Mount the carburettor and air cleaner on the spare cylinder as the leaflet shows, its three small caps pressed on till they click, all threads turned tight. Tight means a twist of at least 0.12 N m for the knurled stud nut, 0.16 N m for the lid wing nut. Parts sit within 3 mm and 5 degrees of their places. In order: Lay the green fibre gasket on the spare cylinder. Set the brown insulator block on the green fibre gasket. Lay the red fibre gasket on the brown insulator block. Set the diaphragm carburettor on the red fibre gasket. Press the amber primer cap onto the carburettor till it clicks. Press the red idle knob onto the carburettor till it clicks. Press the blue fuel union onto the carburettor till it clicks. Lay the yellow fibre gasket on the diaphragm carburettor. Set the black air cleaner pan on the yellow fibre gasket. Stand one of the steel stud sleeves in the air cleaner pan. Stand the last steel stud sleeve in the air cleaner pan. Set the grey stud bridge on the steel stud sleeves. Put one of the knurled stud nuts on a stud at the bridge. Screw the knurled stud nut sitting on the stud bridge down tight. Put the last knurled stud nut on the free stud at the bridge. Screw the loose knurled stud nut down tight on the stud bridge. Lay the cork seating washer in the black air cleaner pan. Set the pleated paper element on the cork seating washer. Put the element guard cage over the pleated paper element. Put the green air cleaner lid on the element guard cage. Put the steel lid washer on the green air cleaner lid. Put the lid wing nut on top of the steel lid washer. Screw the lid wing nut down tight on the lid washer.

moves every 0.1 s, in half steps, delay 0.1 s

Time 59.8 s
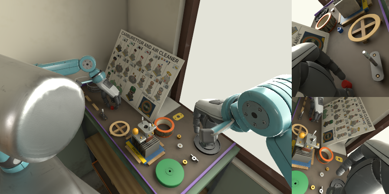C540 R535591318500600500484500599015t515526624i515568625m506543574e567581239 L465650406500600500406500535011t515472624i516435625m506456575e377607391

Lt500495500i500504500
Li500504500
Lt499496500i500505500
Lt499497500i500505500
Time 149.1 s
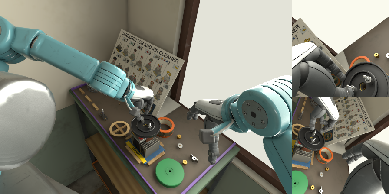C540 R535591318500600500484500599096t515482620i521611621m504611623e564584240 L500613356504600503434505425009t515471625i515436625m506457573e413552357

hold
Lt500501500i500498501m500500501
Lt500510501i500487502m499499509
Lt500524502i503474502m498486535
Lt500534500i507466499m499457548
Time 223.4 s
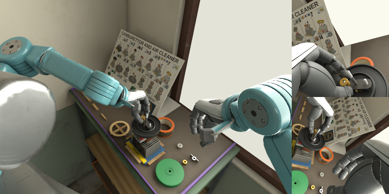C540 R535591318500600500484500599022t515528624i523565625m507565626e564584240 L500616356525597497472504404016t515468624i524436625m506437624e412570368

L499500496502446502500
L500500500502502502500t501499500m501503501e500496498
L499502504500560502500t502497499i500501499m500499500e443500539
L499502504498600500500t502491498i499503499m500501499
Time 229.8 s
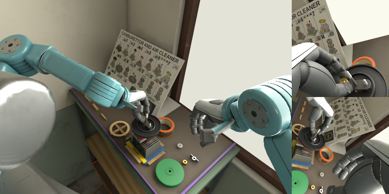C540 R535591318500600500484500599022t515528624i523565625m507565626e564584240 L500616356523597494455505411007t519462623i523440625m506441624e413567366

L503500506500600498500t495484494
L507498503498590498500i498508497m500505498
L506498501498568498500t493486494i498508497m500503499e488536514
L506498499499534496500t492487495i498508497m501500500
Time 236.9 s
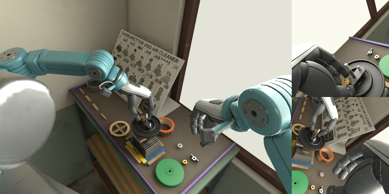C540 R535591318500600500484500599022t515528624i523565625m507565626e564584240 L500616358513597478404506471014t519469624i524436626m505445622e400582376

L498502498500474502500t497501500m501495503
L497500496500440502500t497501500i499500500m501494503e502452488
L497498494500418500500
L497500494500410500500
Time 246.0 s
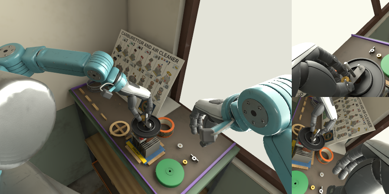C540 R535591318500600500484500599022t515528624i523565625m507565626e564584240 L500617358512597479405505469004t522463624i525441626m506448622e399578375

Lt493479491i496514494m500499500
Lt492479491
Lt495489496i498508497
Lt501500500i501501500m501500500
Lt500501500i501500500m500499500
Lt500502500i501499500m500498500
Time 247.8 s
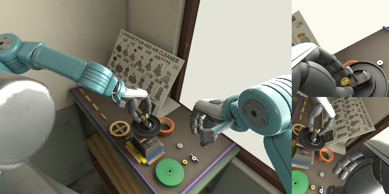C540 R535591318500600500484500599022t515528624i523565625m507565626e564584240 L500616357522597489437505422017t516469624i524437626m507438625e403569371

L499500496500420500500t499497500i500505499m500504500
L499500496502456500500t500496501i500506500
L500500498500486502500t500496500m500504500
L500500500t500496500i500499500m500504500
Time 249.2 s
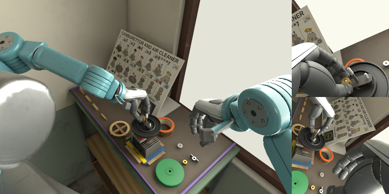C540 R535591318500600500484500599022t515528624i523565625m507565626e564584240 L499617357521597488434505425006t517464624i524441626m506445624e404568371

L507498503500578498500t497484494m500502499
L506498501500548498500t495485495e497526509
Lt493483493
L502496498t493481492i497513495
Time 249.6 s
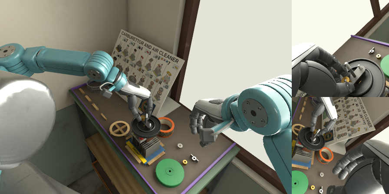C540 R535591318500600500484500599022t515528624i523565625m507565626e564584240 L500617358513597478405506469005t521464624i524441626m506448623e399578376

Lt492480492
Lt495487495i498509497
Lt498496499i500503499
Lt500501500i500499500
Lt500502500i500499500m500498500
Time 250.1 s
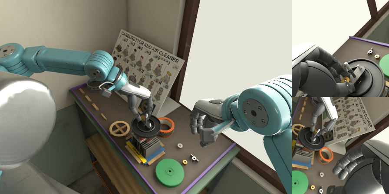C540 R535591318500600500484500599022t515528624i523565625m507565626e564584240 L500617358513597478405506471006t521465624i524440626m506448623e399578376

Lt499502500i500498500m500497500
Lt499502500i500497500m500497500
Lt499503500i500496500m500496501
Lt500502500m500496501
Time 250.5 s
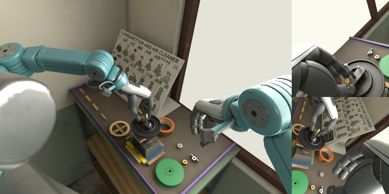C540 R535591318500600500484500599022t515528624i523565625m507565626e564584240 L500616358513597478405506471011t521468624i524438626m506445623e399578375

Lm500497500
Lt499500500m500497500
L500502500500492502500t497500500i500501500m500497501
L498502498500462502500t496500500m500496502
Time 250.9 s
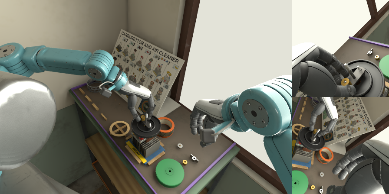C540 R535591318500600500484500599022t515528624i523565625m507565626e564584240 L500616358513597478405506470016t520469624i524436626m506441623e399578375

L495500497500430500500t496500500
L495500495500414500500m501498501
L499500494500408500500
L501500494500406500500t499500500e571452448
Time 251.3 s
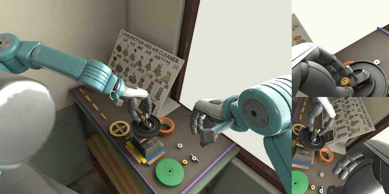C540 R535591318500600500484500599022t515528624i523565625m507565626e564584240 L499616357521597487432505427017t516469624i524437626m506438625e402569372

L501500494500410500500t499497500i499504500m500502501
L499500496502440500500t499495500i499507500m500504501
L500500498t500495500m500505500
Lt500495500m500505500
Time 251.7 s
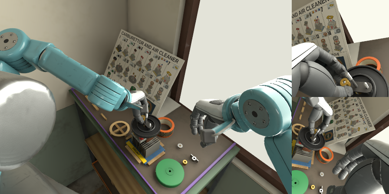C540 R536591317500600500484500599022t515528624i523565625m507565626e564584240 L500616356526597500478506403011t515467625i524441626m507440626e415562362

Lt501490496i499506497m499505497
Lt502479492i498511495m499508495
L500502500500504500500t502478491i498512495m499509495
L498500502498534500500t502480492i498510496m500508496
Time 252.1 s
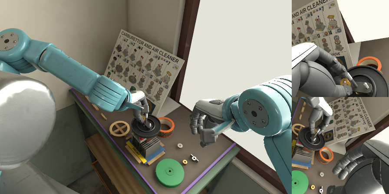C540 R535591318500600500484500599022t515528624i523565625m507565626e564584240 L500616356525597500477506403008t515465624i524443625m506442625e416562362

L499500506498570502500t502483494i498509497m500507497e438522544
L501500506500590500500t501482493i498510496m500508496
L503500506500594498500t499478491i498513495m500508496
L503498506500592498500t497479491m500506497
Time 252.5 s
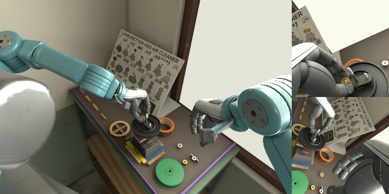C540 R535591318500600500484500599022t515528624i523565625m507565626e564584240 L499617357521597487432505426007t519465624i524441626m506445624e405566369

L505498503500586498500t497483494i498512496m500503499e477548524
L504498501502560498500t496484494i497512496m500502500
L504496499502526498500t495482493i496513495
Lt494480492i496514495
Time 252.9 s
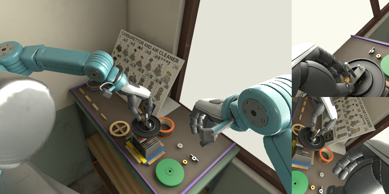C540 R535591318500600500484500599022t515528624i523565625m507565626e564584240 L500617358513597478405506469005t520464624i525441626m506448623e399576375

L502498498500502500500t494479492
Lt493480492
Lt493481492m501499500
Lt496484494i498513495
Lt496492497i499506498m500499500
Lt500501500i500499500m499500500
Lm500499500
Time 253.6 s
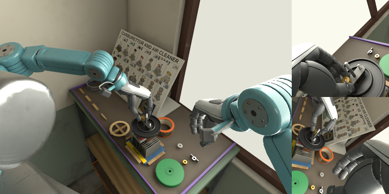C540 R535591318500600500484500599022t515528624i523565625m507565626e564584240 L500617358513597478405506471005t521464624i524441626m506448623e399577375

Lt500501500i500498500m500498500
Lt499501500i500497500m500497501
Lt499503500i500496500m500495501
Lt497505500i500496500m501490502
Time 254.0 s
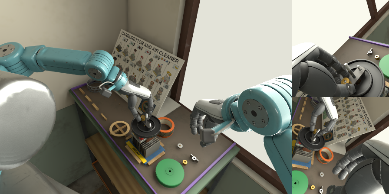C540 R535591318500600500484500599022t515528624i523565625m507565626e564584240 L500616358513597478405506471010t521467624i524438626m505446623e399577375

Lt496504500
Lt496502500i500500499
L500498500
L497482505504510501500
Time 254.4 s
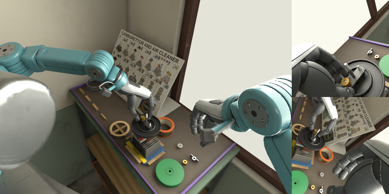C540 R535591318500600500484500599022t515528624i523565625m507565626e564584240 L500616358512597478405506471020t517471624i524435626m506436625e399577375

L490456514512526500500t499500500
L473442537518538501500
L457438561518544501500
L443442578517544503500
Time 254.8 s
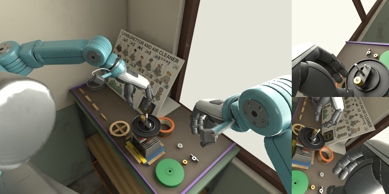C540 R535591318500600500484500599022t515528624i523565625m507565626e564584240 L496607363508599486401507492020t516471624i524436625m506436625e398576375

L438448585515538504500
L437454585513534504500
L438460585513534504500e495488497
L449468573511530504500e507480493
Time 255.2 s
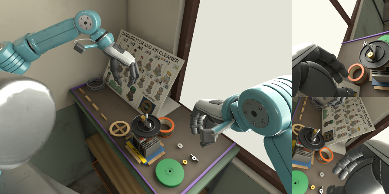C540 R535591318500600500484500599022t515528624i523565625m507565626e564584240 L482596382503600494402504520020t515471624i524436625m506436625e394577376

L460474557509524505500
L477484532507516505500
L490496514
hold
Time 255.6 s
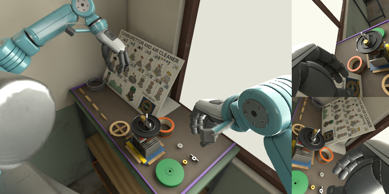C540 R535591318500600500484500599022t515528624i523565625m507565626e564584240 L475591392501600499407501536020t515471624i524436625m506436625e396573375

L500500500
hold
B496500493
B489500477
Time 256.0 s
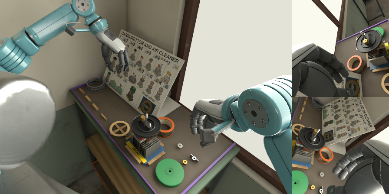C540 R535591317500600500484500599022t515528624i523565625m507565626e564584240 L475591392500600499407500536020t515471624i524436625m506436625e397573375

B481499462
R501498494502500500500 B478499455
B481499461
B489500477
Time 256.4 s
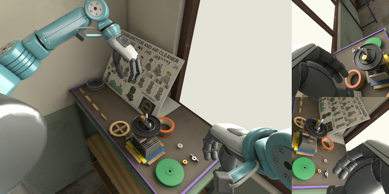C540 R539591296500600500496500600022t515528624i523565625m507565626e558584219 L487591377500600500411500546020t515471624i524436625m506436625e406573370

R499502506
hold
hold
hold
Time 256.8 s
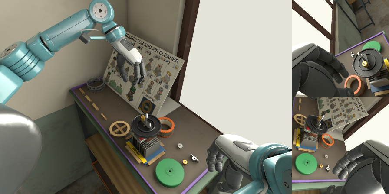C540 R539591293500600500498500600022t515528624i523565625m507565626e556584211 L489591375500600500412500548020t515471624i524436625m506436625e409573369

hold
hold
R503522520500498500500 L483500521500496500500
R507546541502496500500 L466500542500490500500
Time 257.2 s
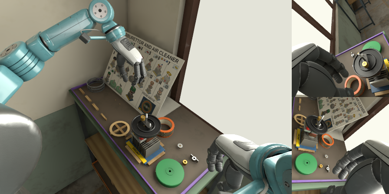C540 R539592293500600500498500600022t515528624i523565625m507565626e556584211 L489591375500600500412500548020t515471624i524436625m506436625e409573369

R508566562502494500500 L453502558500486500500
R510580573502494500500 L448502565500486500500
R511588579504494499500 L453500560500486500500
R511592581504492501500 L463500546500490500500
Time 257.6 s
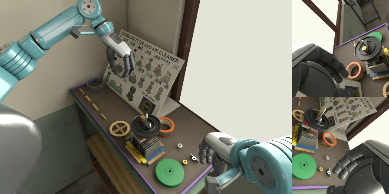C540 R541607307500600501494499600022t515528624i523565625m507565626e558585216 L478591388500600500408500539020t515471624i524436625m506436625e402574371

R511592581504492501500 L479500524
R513590581504492499500e511504559 L495500507502498502500
R513588579504492499500
R510582573504494499500 L500500500500500500500
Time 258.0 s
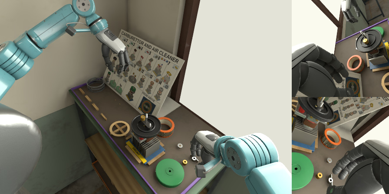C540 R543626324499600503488497599022t515528624i523565625m507565626e560587227 L475591392500600500407500536020t515471624i524436625m506436625e399575372

R508570562504496499500
R507550545504496499500
R504526524
R501508508
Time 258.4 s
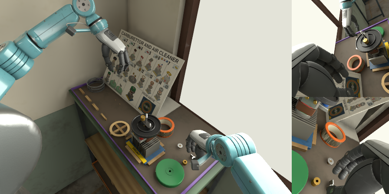C540 R544640336499600504484496599022t515528624i523565625m507565626e561590239 L475591392500600500407500536020t515471624i524436625m506436625e399575372

hold
hold
R488526498
R473550496
R475554496
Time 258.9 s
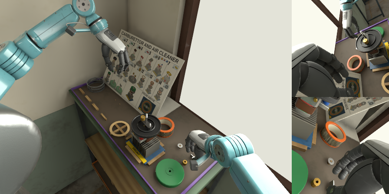C540 R543642337499600505484495599022t515528624i523565625m507565626e561591240 L475591392500600500407500536020t515471624i524436625m506436625e399575372

R486542498e501508504
R492526499
hold
Rt500501500
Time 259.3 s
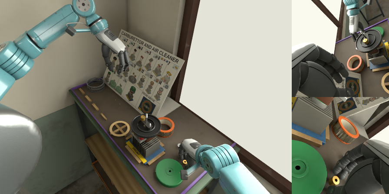C540 R540651336499600505484495599023t515528624i523565625m507565626e562593241 L475591392500600500407500536020t515471624i524436625m506436625e399575372

Rt501502500i500497500m500496500
Rt501504500i500495500m500494500
Ri500495500
Rt501505500i500495500m500494500
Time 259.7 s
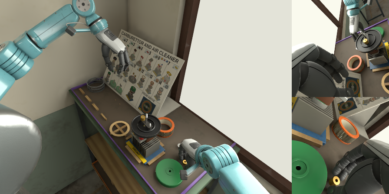C540 R540651336499600505484495599018t514528624i523562626m507561626e562593241 L475591392500600500407500536020t515471624i524436625m506436625e399575372

Rt501505500i500495500m500494500
Rt501506500i500495500m500494500
Rt501507500i500494500m500494500
Rt501508499i500494499m500495499
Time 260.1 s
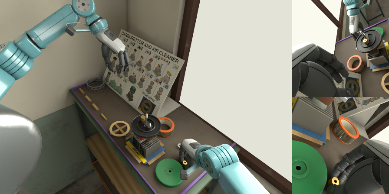C540 R540651336499600505484495599011t514529625i524556626m507555626e562593241 L475591392500600500407500536020t515471624i524436625m506436625e399575372

Rt501506499i500498500m500498499
Rt501510497i499498499m499498498
Rt502514496i499497499m499496498
Rt502515495i499495497m499495497
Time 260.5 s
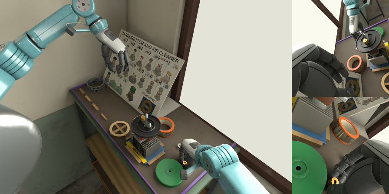C540 R539651336499600505484495599008t514531625i524555626m506553625e562593241 L475591392500600500407500536020t515471624i524436625m506436625e399575372

hold
Ri499493497m500494497
Rt501513497m500495498
hold
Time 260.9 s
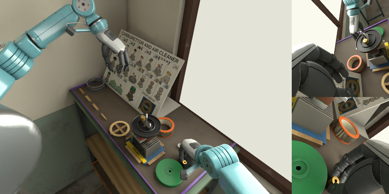C540 R539651336499600505484495599006t515532624i525555625m506552625e562593241 L475591392500600500407500536020t515471624i524436625m506436625e399575372

hold
R502476500500502500500
R500446502500506500500
R492416503500524500500
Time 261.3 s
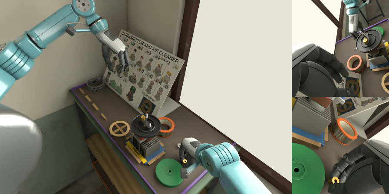C540 R540648336499600505485495599006t514532625i525554625m507553625e562593240 L475591392500600500407500536020t515471624i524436625m506436625e399575372

R479400507500540500500
R460398516500550500500e490444538
R441404526498554500500e482432566
R424416532498552500500e469428588
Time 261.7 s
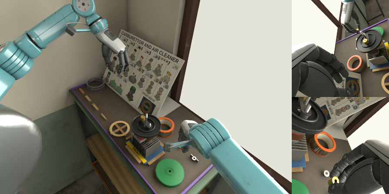C540 R533627338500600505515495599006t514532625i525554625m507553625e560584244 L475591392500600500407500536020t515471624i524436625m506436625e399575372

R413430536500546500500e457428598 L500500500
R409442539500542500500 Le496496499
R415454536500540500500t503513496
R433476527500540500500
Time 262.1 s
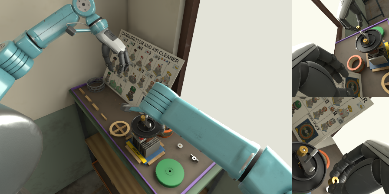C540 R515612346502600504548496588006t514532625i525554625m507553626e552569263 L475591392500600500407500536020t515471624i524436625m506436625e399575372

R454496517502536500500
R479504509500524500500
R494502503500508500500
hold
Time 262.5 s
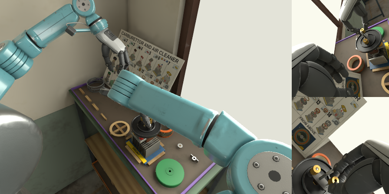C540 R507611349503600503566496575006t515533625i525555625m507553625e541563277 L475591392500600500407500536020t515471624i524436625m506436625e399574372

hold
R500502500
R502506500498500498500
R502508500
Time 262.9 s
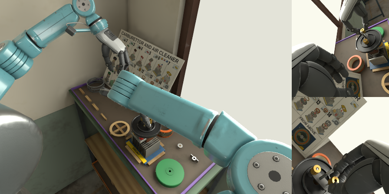C540 R507611349503600503565495576006t515533625i525555625m507553625e541563277 L475591392500600500407500536020t515471624i524436625m506436625e399574372

R500510500
R500510500
R500508500
Ri497492497
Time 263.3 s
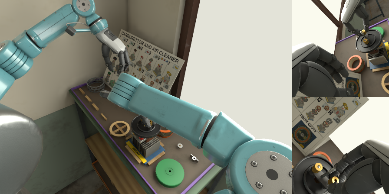C540 R507613349504600503565496576006t515533625i525555625m507553625e541564277 L475591392500600500407500536020t515471624i524436625m506436625e399574372

R500502500
hold
hold
hold
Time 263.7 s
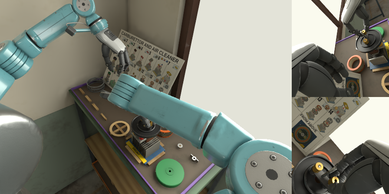C540 R507614349504600503565496576006t515533625i524555625m507553625e542564277 L475591392500600500407500536020t515471624i524436625m506436625e399574372

hold
R500506500
R500512502498506502500
R500510502498540502500
R500502500500574500500e447482551
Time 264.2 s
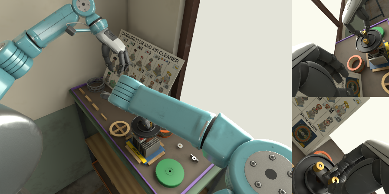C540 R507615349503600502566496575006t515533625i524555625m507553625e541565278 L475591392500600500407500536020t515471624i524436625m506436625e399574372

R498502498500590498500e428466554
R498502498500594500500e419468553
R498502500500594500500e414466544
R498502500500588498500e419474537
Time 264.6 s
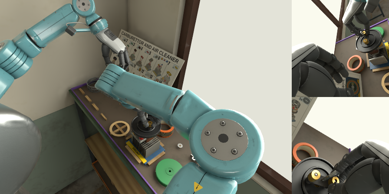C540 R507615349503600500597497523006t515533625i524555625m506553625e528559288 L475591392500600500407500536020t515471624i524436625m506436625e399574372

R498500500500556498500
hold
hold
hold
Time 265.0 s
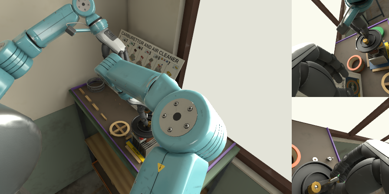C540 R507615349503600498598496481006t515533625i524555625m506553625e517556294 L475591392500600500407500536020t515471624i524436625m506436625e399574372

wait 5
Rt502510497i498494498m500496498
Rt501504499i499498499m500498499
Rt500499500i500501500m500501500
Rt500499500m500501500
Rt500498500i500501500m500502500
Rt500498500i500502500m500502500
R500502500t500495500i500506500m500506500
Ri500510499m500513499
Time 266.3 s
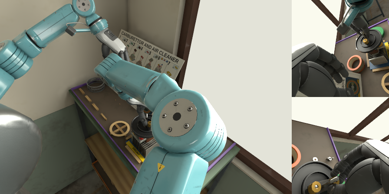C540 R507615349503600498598496482012t514530625i524558626m507556626e517556294 L475591392500600500407500536020t515471624i524436625m506436625e399574372

Rt501498500i500508500
Rt501501500i500504500m500506500
R500498500500498500500m500500501
R502488500500482500500i500499500
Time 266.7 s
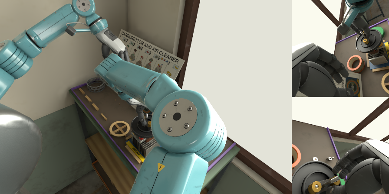C540 R507615349503600498598496482024t515527625i524566625m507567625e517556294 L475591392500600500407500536020t515471624i524436625m506436625e399574372

R504478497500460502500 L502502498500498500500
R508474489498440502500e543474449 L515506479502480502500
R517474479498428502500e558476434 L530512459505460505500
R526472472498422502500e574486417 L545518438509444507500
